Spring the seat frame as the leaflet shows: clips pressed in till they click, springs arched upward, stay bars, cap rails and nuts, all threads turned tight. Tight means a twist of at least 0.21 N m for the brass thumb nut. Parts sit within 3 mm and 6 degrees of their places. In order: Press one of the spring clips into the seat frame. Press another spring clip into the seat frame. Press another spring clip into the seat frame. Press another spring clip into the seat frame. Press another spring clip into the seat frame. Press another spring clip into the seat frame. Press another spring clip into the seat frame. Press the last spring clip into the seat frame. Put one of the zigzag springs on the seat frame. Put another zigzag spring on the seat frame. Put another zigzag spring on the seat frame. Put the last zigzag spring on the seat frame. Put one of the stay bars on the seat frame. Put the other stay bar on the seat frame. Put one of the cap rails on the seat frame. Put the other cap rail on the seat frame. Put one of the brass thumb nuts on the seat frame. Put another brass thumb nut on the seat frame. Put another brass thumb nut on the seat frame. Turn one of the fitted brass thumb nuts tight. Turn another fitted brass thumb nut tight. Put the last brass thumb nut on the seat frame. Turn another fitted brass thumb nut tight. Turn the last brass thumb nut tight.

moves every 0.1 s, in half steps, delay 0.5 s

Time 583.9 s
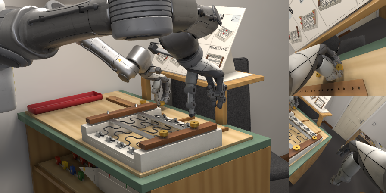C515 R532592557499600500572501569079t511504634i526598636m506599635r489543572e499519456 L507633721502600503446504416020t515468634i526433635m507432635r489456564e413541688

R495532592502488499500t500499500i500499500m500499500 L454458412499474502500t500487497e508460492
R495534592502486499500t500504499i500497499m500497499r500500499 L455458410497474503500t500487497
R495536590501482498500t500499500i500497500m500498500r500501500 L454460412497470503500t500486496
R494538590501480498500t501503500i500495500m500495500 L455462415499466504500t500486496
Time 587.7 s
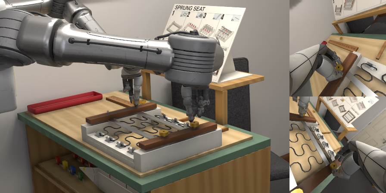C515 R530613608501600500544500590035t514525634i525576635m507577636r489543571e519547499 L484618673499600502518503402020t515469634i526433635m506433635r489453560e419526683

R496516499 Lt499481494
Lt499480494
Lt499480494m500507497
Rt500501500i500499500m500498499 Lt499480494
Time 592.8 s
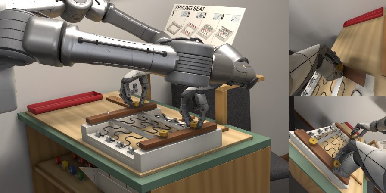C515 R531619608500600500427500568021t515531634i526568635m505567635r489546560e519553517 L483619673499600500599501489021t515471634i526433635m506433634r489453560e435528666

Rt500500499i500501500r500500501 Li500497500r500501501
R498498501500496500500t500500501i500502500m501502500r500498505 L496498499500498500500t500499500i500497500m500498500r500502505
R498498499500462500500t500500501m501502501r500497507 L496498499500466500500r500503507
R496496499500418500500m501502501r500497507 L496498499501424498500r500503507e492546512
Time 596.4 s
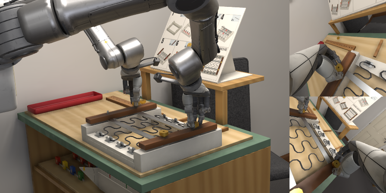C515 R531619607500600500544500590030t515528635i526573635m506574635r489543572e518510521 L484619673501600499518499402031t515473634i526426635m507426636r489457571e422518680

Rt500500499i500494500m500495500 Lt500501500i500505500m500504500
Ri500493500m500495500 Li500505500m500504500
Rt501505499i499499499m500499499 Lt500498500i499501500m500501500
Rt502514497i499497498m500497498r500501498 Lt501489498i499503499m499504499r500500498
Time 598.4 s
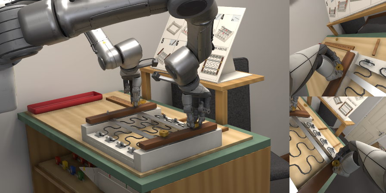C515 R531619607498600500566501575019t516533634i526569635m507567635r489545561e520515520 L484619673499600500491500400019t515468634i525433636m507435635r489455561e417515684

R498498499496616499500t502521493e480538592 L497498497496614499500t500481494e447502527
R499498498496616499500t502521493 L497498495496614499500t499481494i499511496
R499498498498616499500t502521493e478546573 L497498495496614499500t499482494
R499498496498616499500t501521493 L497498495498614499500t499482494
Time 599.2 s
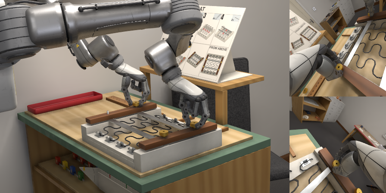C515 R530619607499600500572501431019t516533634i526568635m506567635r489546560e515529550 L484619673500600501401499513019t516468634i525432636m507434635r489453560e395512697

R497498495500616500500t501520493 L493498496499614504500t499482494e581578454
R498498493500616500500t501520493 L493498496499614502500t499482495e589574442
R498498493500616500500t501520493 L492498498501612502500t499482495i498510497e591564428
R495498495500616500500t501521493 L492498498501614502500t499482495e587562420
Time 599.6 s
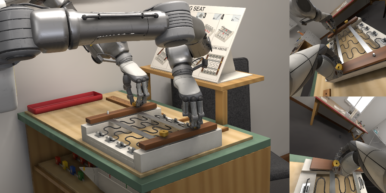C515 R530619608500600500497500400019t516533634i526568635m506567635r489546560e512539558 L484619673501600501443500582019t516468634i526432635m507434635r489453560e403519694

R495498495499616502500t501521494 L492498500501614502500t499482494
R495498495501616502500t501521493m500493497 L492498500501614502500t499481494
R495498495502616501500t501521493 L492498500502614501500t499481494
R495498496502616501500t501521493 L493498502502614501500t499481494m499508497
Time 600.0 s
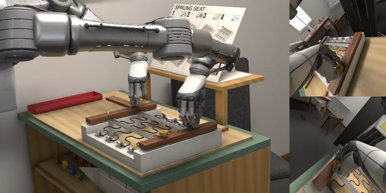C515 R531619608500600500424500435019t516532634i526568635m506567635r489546560e512548553 L484619673501600499522500597019t516468634i526432635m507434635r489453560e419531684

R495498496501608502500t500516495i499493498m500495498 L493498502502606501500t499485496i499507498m499506498
R495498496501568502500t500505499i500498500m500498500 L493498502502568501500t500495499i500502500m500502500e514484481
R494498498501528502500t500499500i500501500m499500500 L495498503502526501500t500499500i500499500m501499500
Rm500500499 Lt500500499
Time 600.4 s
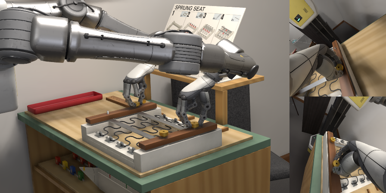C515 R531619608501600500401501513019t516532634i526568635m506566635r489546560e518553533 L484619673501600499587500549019t515468634i526433635m507435634r489453560e432534670

Ri500501500 Li500498500m500498500
Rt500500499m500501500 Lt500500499i500498500
Rt500498500i500503500m500503500 L496498499t500501500i500496500m500497500
Rt500497500i500504500m500505501 Lt500502500i500496500m500496499
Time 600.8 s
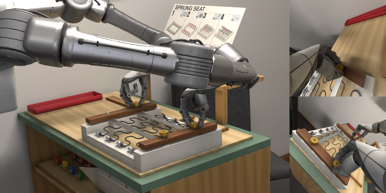C515 R531619608500600500426500567020t515531634i526569636m506568635r489546560e519554517 L483619673500600499599500490020t515470634i526433635m507435635r489453560e435528666

Rm500504500 Lt500502500
Rt500499500r500498504 Lm500498500
R496498499500492500500m501501500r500497507 L496498499500492500500t500500501i500499500m500498501r500501503
R496498499500454500500r500497507 L496498499500454500500t500499500m500498501r500503507
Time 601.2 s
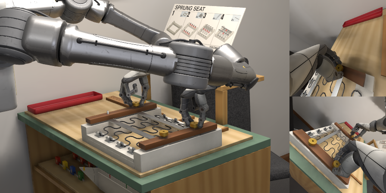C515 R531619608499600500427500568024t515529634i526569636m506568635r489546560e519554516 L483619673500600500599500489024t515472634i526431635m507432635r489453560e435528666

R498496501501412498500r500499506 L496498499500412500500r500503507
R496494505501390498500m500501500r500500504 L495498503500390500500t500499500m500499500r500502507
R495494505498384499500 L495498503500384500500m500499500r500500504
R494494500498384499500r500500502 L494496500501384498500
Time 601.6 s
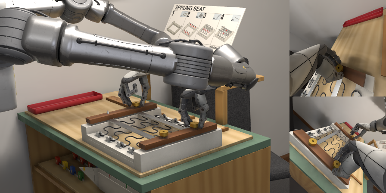C515 R531619608499600500427499568030t515527634i526573636m506573635r489545562e519554517 L483619673500600500600500490030t515474634i526427635m507429634r489453561e435529666

R495492496499384498500 L494496498499384498500r500500501e432500570
R495492496499384498500 L495496496499384498500r500500501
R497494497499384498500 L497496497498384499500
R498496499499386498500 L499494498499384498500
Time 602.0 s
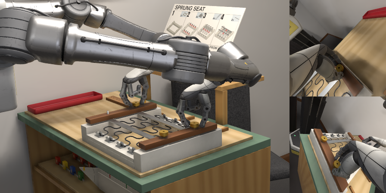C515 R531619608499600501401499512030t515527634i526573636m507574635r489543570e516553539 L484619673499600500586501550030t515473634i526427635m507427635r489457569e429537673

R499496498497386497500 L499496498499384498500
R499496498499384498500 L499496498499384498500
R499496496498384499500 L499496498499386498500
R501496496498386499500 L501494496501386498500
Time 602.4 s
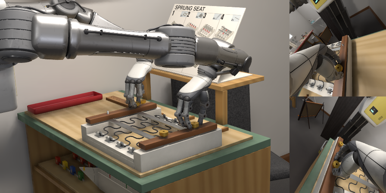C515 R530619607499600501425500434031t515527634i526573636m507574635r489543571e512547555 L483619673499600501521499598030t515473634i526427635m507426635r489457571e413534689

R501498496501386498500 L502496494501384498500
R501498496500386500500 L502496492501384496500
R499498496500388500500e514446458 L502494492501386496500e577392434
R501496498500388500500 L503492497501384498500e588414425
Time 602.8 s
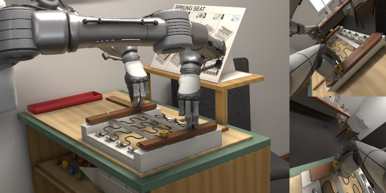C515 R530619608499600501498501400031t515527634i526573636m507574635r489543571e512537556 L483619673498600500441499581030t515473634i526427635m507426635r489456571e395526699

R499498498502388501500 L499496504502384501500e573458440
R498498499502386501500 L495498505506384502500e556502462
R498498499502386501500 L493502504505384504500e545538481
R500498500502386501500 L492504500503384503500e539570494
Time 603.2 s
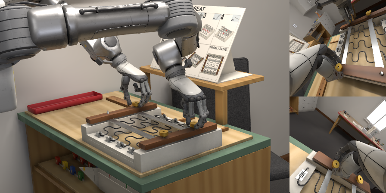C515 R531619607500600500573500432031t515527634i526573636m507574635r489543571e515525548 L484619673500600499401500511030t515473634i526427635m507426635r489456571e401506692

R500500500502390501500 L492504498503388503500e546568486
R501500498502404501500 L492502498503400505500
R499498498501416502500 L495500496503414503500
R499498498503428503500e494470500 L497500497501428502500
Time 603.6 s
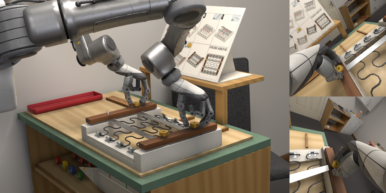C515 R531619607500600499600500509031t515527634i526573636m507574635r489543571e518517533 L485618673501600498425500434030t515473634i526427635m507426635r489456571e412503684

R503496503504458501500 L497498497501454502500
L496498499
R498496501502500501500
R496498499t500502500i500498500m500499500 Lt500497500i500502500m500501500
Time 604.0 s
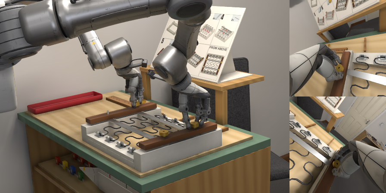C515 R530619607500600498566501575031t515527634i526573636m507574635r489543571e519512521 L484619674500600499492499400030t515473634i526427635m507426635r489456571e420513680

Rt501505500i500494500m500495500 Lt501494500i500505500m500505500
Rt501505500
Rt501505500i500494500m500495500 Lt500499500i500505500m500505500
Rt500499500i499499500m500495500 Li500505500m500505500
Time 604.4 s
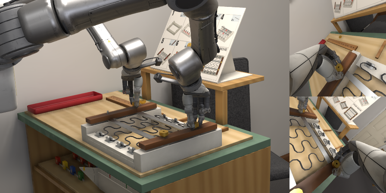C515 R531619608500600500544500590031t515527634i526573636m507574635r489543571e518509522 L484619673500600499519499402030t515473634i526427635m507426635r489456571e423515678

Rt500499500m500495500 Li499501500m500505500
Rm500495500 Lt500497500i499501500m500501500
Rt501508498i500494498m500498498r500500499 Lt501488497i499504498m500502498r500500499
Rt501513497i499491498m500496498r500500497 Lt502481495i499508498m499505497r500500497
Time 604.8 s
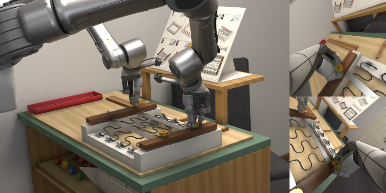C515 R531619607500600500544500590023t515531634i526570636m507570635r489543571e518509522 L484619673499600500519500402023t515470635i526431635m507431635r489456571e424515678

Rt501515496m500495497 Lt502477493i499510497m499509496
Rt501514496i499491497r500500497 Lt502479494r500500497
Rt501514496r500500497 Lt502479493i498511496r500500497
Rt501513497i499490497r500500497 Lt502479494r500500497
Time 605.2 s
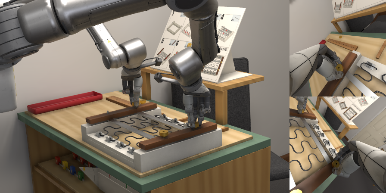C515 R531619608500600500544500590021t515530634i525569636m507566636r489543571e518509522 L484619673499600500519500402022t515471635i525433636m507433635r489456571e424515678

Rt501513497r500501497 Lt502478494r500500497
Rt501513497r500501497 Lt502479494i498510497r500499497
Rt501514496r500501497 Lt502478493r500499497
Rt501514496r500501497 Lt501478493r500499497
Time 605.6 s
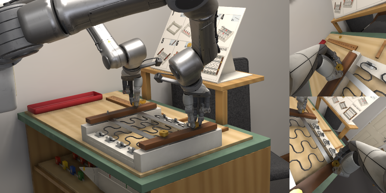C515 R531619607500600500544500590019t516532634i526568636m507566635r489543567e518509522 L484619673499600500519500402019t515469634i526433635m506434635r489456567e424515678

Rt501514496 Lt501478493
R492498498t501513496r500501498 Lt501479493r500499498
Rt501513496r500501499 Lt501479493
Rt501514496m500494498r500502499 Lt501479493r500498499
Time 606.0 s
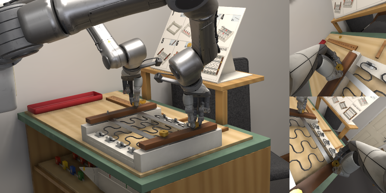C515 R531619607500600500545500590019t516532634i527568636m507566635r489544563e518509522 L484619673499600500519500402019t515469635i526433635m506434635r489456563e424515678

Rt501516495i497488496m500493497 Lt501479494
Rt502518495i497487496m499492497 Lt501479494
R490502499498516501500t502519494m499491496e505522495 L498498501501518498500t501479494
R492500500498550501500t502519494e510542488 L498498501501550498500t501479493
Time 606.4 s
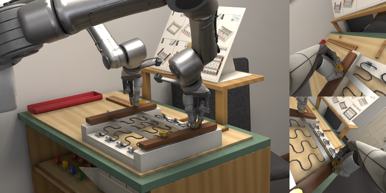C515 R531619607500600500544500590019t516533634i527568636m507567635r489546560e518509521 L484619673499600500519500402019t515469634i526433635m506434635r489454560e424515678

R494498498500576500500t502518494 L498498499500576500500t501478493
R494500500501596498500t501518494i498486495 L498498499498594499500t500478493m500507497e449486540
R496500501499608498500t501518495 L498498499498606499500t500479493
R496498501498614499500t501518495m500492497 L498498499498614499500t500479493i499511496e411514566
R496498501498616499500t501518494 L499498498499616498500t500479493
R496500501498616499500t501519494m500493497 L499498498497616497500t500479493
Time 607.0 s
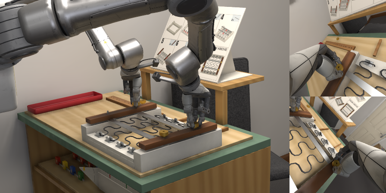C515 R531619607499600500564501577018t516533634i526569636m506566635r489547560e520515520 L484619673500600500496500400019t515469634i525433635m506434635r489453560e419513681

R496498499498616499500t501519493i497488496e481538590 L497498495496616499500t500479494e439502531
R497498497498616499500t501519493e477536589 L497498495498616499500t500479494
R497500497498614499500t501519494 L497498495499616498500t499480494
R497498497498616499500t501520494m500494498 L497498495496616499500t499480494
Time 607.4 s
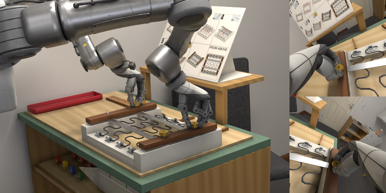C515 R531619607499600501599501511018t516533634i526568635m506565634r489547560e519521534 L484619673499600501427499431019t515468634i526433635m506434635r489453560e403513693

R497498497498614499500t501520494 L495498495496614501500t499480494e542516483
R497500497498614499500t501520494 L496496493498616499500t499480494e551538481
R497498497500614500500t501520494e483550532 L496496493500616500500t499480494m500508497e555568482
R497498497500614500500t501520494 L493498494499614502500t499480494e566576473
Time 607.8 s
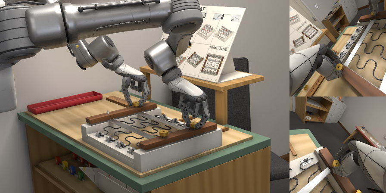C515 R530619607499600501575501433018t516532634i525568635m507565634r489547560e515529550 L484619673499600501400499508019t515468634i526433635m506434635r489453560e394512697

R497498495500614500500t501520494 L493498496499612504500t499480493e578582460
R497498495502614501500t501520494 L493498496499612504500t499480494
R497500495502614501500t501520494 L492498498499614504500t499480494
R497500495500614500500t501520494 L492498498501614502500t499480494e587558420
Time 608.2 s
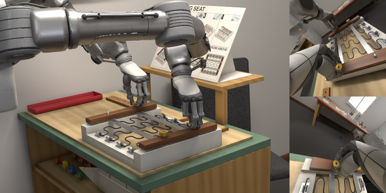C515 R530619608500600500501500400018t516532634i525568635m507565635r489547560e512539557 L484619673501600501440500580019t515468634i526433635m506433635r489453560e403518694

R497498495500614500500t501521494 L492498498501612502500t499480494
R495500495500614500500t501521494i499489497 L492498500501614502500t499480494
R495500495502616501500t501521494m500495498 L492498500502614501500t499480494i498511497
R497498495502616501500t501521493 L492498500502614501500t499480494
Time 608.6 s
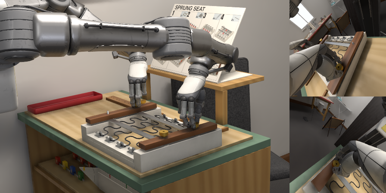C515 R530619608500600500426500432018t515532634i525567635m507565635r489547560e512548554 L484619673501600499518500598019t515468634i526433635m507433635r489453560e419531684

R495498495502612501500t501518494i499491497m500496498 L491498502504612501500t499482494i498509497m500507497e529472463
R495498496502576501500t500508498i499496499m500498499 L493496502504578501500t499492498i499503499m500502499
R493498496502534501500t500499500i499500500m500499500 L495496503502532501500t500499500i500499500m500499500
Rm500499500 Lt500499500i500499500m500498500
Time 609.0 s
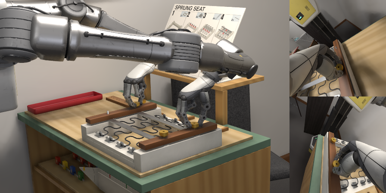C515 R530619608500600499400500509018t515531634i525566635m507564635r489547560e517553534 L484619673501600499585500553019t515469634i526433635m507434635r489453560e432534671

Rt500499500i500501500m500500499 L493498502500500500500t500499500i500499500
Lt500499499i500498500m500499500
Rt500498500i500503500m500502500 L496498499t500500499i500497500m500497500
Rt499496500i500505500m500506500r500499502 Lt500502499i500495500m500494500r500501502
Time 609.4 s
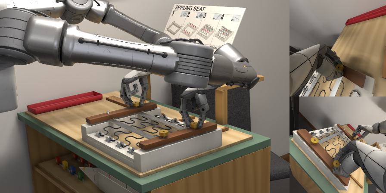C515 R531619608499600499426500567019t515531634i526567636m507566635r489547560e519554517 L484619673500600500600500490020t515470635i526434635m507434635r489453560e435528666

R496498499501498498500m500507500r500497506 Li500495500r500503506
Rt500499500m500506500r500497507 Lr500503507
R496498501501496498500t500501500m500502501r500498507 L496498499500496500500t500499500r500502507
R496498501501462498500t500502500r500499505 L496498499500462500500r500501505
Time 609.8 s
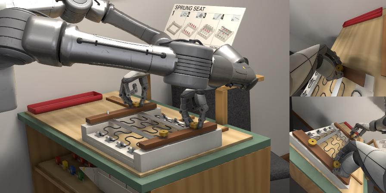C515 R530619608499600500427499569023t515529634i526569636m507568635r489547560e519554516 L483619673499600500599501489024t515472635i526432635m507432635r489453560e435528666

R498498501501418498500m500499500 L496498499501418498500
R497496503500392500500r500500502 L495498503501392498500r500500502
R495494505498384499500 L495498503498386499500
R494492500499384498500 L494498500498384499500
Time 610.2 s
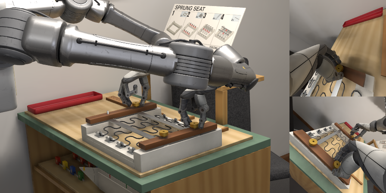C515 R530619607499600500427499568032t514526634i526573636m507575635r489544567e519554516 L483619673500600500599500490031t515474634i526427635m507427635r489456566e435528666

R494492498499384498500 L494496498500384500500e438506564
R497492497499384498500 L495496496500384500500
R497494497498384499500 L497496497499384498500
R497496497498384499500 L497496497499384498500
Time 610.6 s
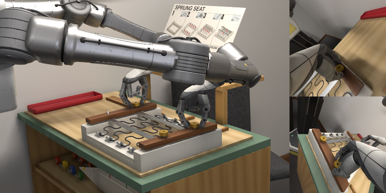C515 R530620607499600501401499516030t515527634i526573636m507574635r489543571e517553537 L484619673500600501589500547030t515473634i526426635m507427635r489457571e430537673

R499496498499384498500 L499496498499384498500
R499496498499386498500 L499496498499384498500
R501496498499384498500 L499494498499384498500e428454534
R501496498501384498500 L499494496499384496500
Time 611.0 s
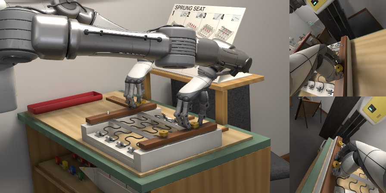C515 R530619607500600501422500438031t515527634i526573636m507574635r489544571e512547554 L483619673499600501525499597030t515473634i526426635m507427635r489457571e414534688

R501496496500386500500 L501496496501384498500
R499498496500388500500 L502496492501386498500
R501498496500388500500 L504496495501386498500
R501498496500386500500 L503494497501384498500e582416430
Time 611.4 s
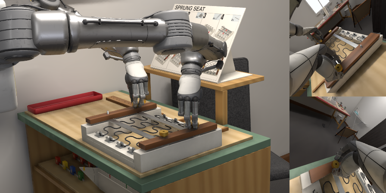C515 R530619607499600500493500400030t515527634i526573636m507574635r489544571e512537556 L483619673498600500445499583030t515473634i526426635m507427635r489457571e396526698

R501498498500386500500e515454440 L501494502502384499500e573452440
R498496499502386501500 L495498505506384502500e556496462
R498496499502388501500 L493500502505384504500e547536480
R498500499502388501500 L492504500503384503500e539570494
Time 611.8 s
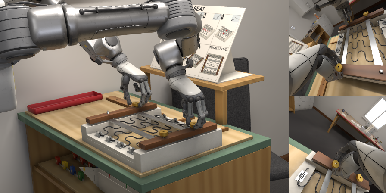C515 R530619607500600500570500429030t515527634i526573636m507574635r489544571e515526549 L484619673499600499401499516030t515473634i526426635m507427635r489457571e400507693

R500500500502388501500 L492504500503386503500t500499500e542576491
R499500498502398501500 L492502498503398503500
R499498498503412503500e498476464 L495500496503410503500
R499498498503424503500 L497500497503422503500
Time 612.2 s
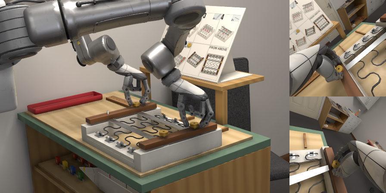C515 R530619607499600499600501505030t515527634i526573636m507574635r489544571e518517534 L485618673501600498422499437031t515474634i526426635m507427635r489457571e411504685

R501496502504452501500 L497498497501450502500
R503494505 L496498499502478501500
hold
Rt500502500i500497500m500499500 L496498501500500500500t500499500i500501500
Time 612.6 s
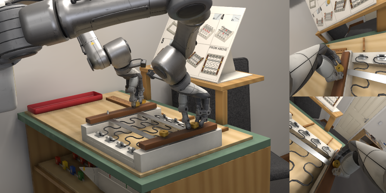C515 R530620607500600498568501574030t515527634i526573636m507574635r489544571e519512521 L484619674501600499489499401030t515473634i526426635m507427635r489457571e419515682

Rt501506500i500494500m500495500 Lt501495500i500505500m500504500
Ri500493500
Rt501505500i500493500m500495500 Lt501495500i500505500
Rt500500499i500499499m500495500 Lt500501500i500505500m500504501
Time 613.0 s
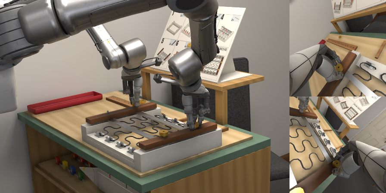C515 R531619608500600500544500590031t515527634i526574636m507574635r489544571e518509522 L484619673500600500519500402030t515473634i526426635m507427635r489457571e423517679

Rt501507498i499495498m500497499 Li500505500m500504501
Rt501515496i498491497m500494497r500500497 Li499500500m500505500
Rt502516496 Lt501491498i499503499m500501498
Rt501515496r500500497 Lt502483496i499506498m500504497r500500497
